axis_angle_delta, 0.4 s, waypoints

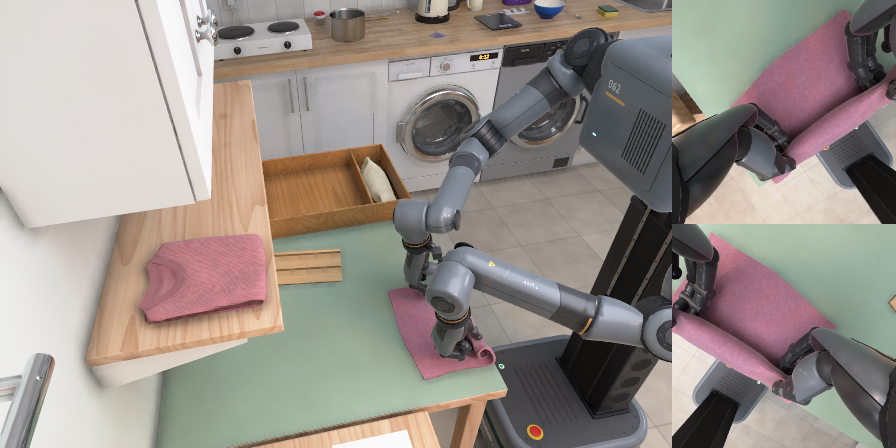R 464 -4 859, -76 3 -65, 65 0 -76, 11, tips 17 32 124, 25 60 125, 6 60 125, -13 40 63. L 459 160 860, -76 -6 -64, -65 -1 76, 11, tips 17 -32 124, 25 -60 126, 6 -59 125, -13 -40 63. Base. Camera 803 715 1699, -10 -76 -64, -98 17 -5

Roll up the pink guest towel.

right position: 1.5 0.0 -0.1; rotation: 0.01 -1.00 -0.01 6.8; gripper: 2.2; thumb: 0.0 -0.6 -0.1; index: 0.0 0.7 0.0; middle: 0.0 0.7 0.0; ring: 0.0 0.0 0.3
left position: 1.5 0.1 -0.1; rotation: 0.06 -1.00 0.01 7.4; gripper: 2.2; thumb: 0.0 0.6 -0.1; index: 0.0 -0.7 -0.1; middle: 0.0 -0.8 0.0; ring: 0.0 0.0 0.3
base: 0.0 0.0 0.0
